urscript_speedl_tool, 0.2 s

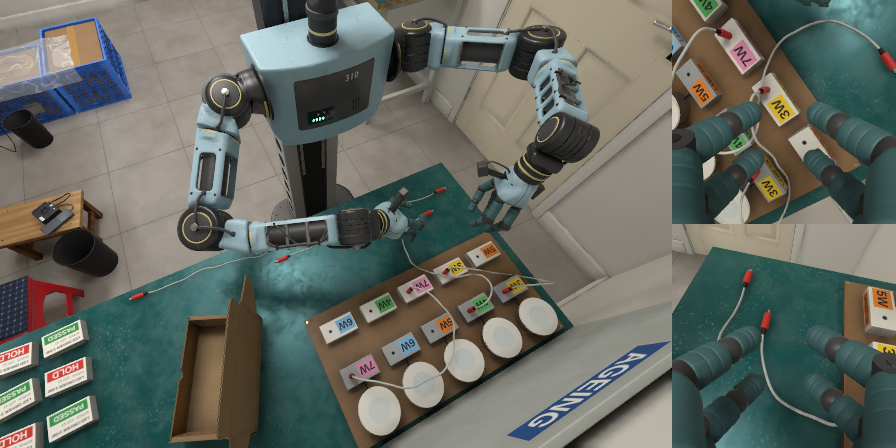R 198 684 383, 69 58 43, 59 -11 -80, 28, tips 19 -22 131, 19 22 131, -19 22 131, -19 -22 131. L 330 601 337, -27 95 -17, 18 22 96, 28, tips 19 22 131, 19 -22 131, -19 -22 131, -19 22 131. Base. Camera 816, 2 88 47, 100 -2 0

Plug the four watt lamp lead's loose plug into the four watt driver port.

speedl(in_tool([-0.008, -0.056, 0.213, -0.12, 0.50, 0.35]), a=5) # right
rq_move(192) # right
set_thumb([0.000, 0.000, 0.000]) # right
set_index([0.000, 0.000, 0.000]) # right
set_middle([0.000, 0.000, 0.000]) # right
set_ring([0.000, 0.000, 0.000]) # right
speedl(in_tool([0.040, 0.138, -0.060, 0.11, 0.33, -0.28]), a=5) # left
rq_move(191) # left
set_thumb([0.000, 0.000, 0.000]) # left
set_index([0.000, 0.000, 0.000]) # left
set_middle([0.000, 0.000, 0.000]) # left
set_ring([0.000, 0.000, 0.000]) # left
set_base([0.000, 0.000, 0.00])
